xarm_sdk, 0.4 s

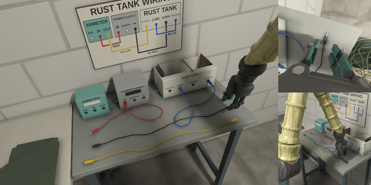R 519 -363 881, 21 -8 -97, -91 34 -22, 40. Camera 202 278 1503, 67 -37 -64, -56 -82 -11
arm.set_servo_cartesian([518.6, -362.5, 880.9, -167.1, -0.2, -110.4])
arm.set_gripper_position(305)

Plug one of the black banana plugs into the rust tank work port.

arm.set_servo_cartesian([530.9, -368.0, 856.9, -176.0, 0.0, -110.4])
arm.set_gripper_position(179)
